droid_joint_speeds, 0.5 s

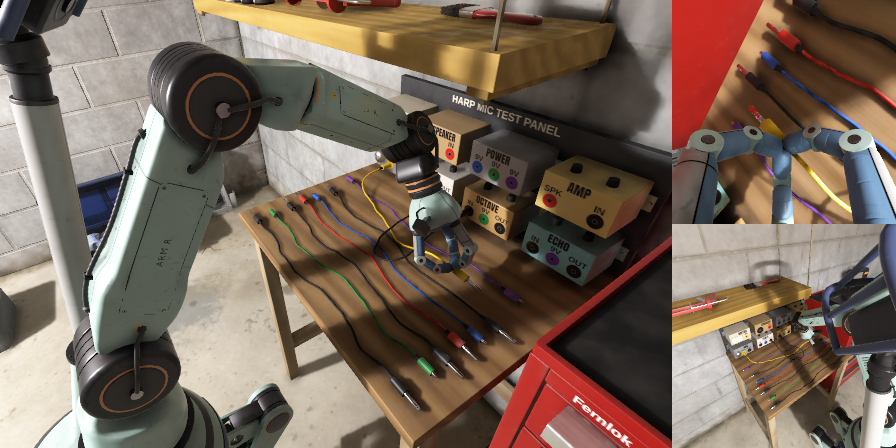R joints -2 12 94 -37 63 -75, 515 -115 56, 5 -53 -85, -9 84 -53, 4, tips 0 -11 129, 9 3 132, -9 3 133. Torso joints 8. Base. Camera 96 -428 535, 40 70 -60, 84 -53 -6

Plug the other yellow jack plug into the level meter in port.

[-0.38, -0.58, 0.68, -0.16, 0.08, 0.11, 1.00, 0.000, 0.007, -0.001, -0.007, -0.005, -0.004, 0.006, -0.005, -0.004, 0.000, 0.000, 0.000, 0.000]
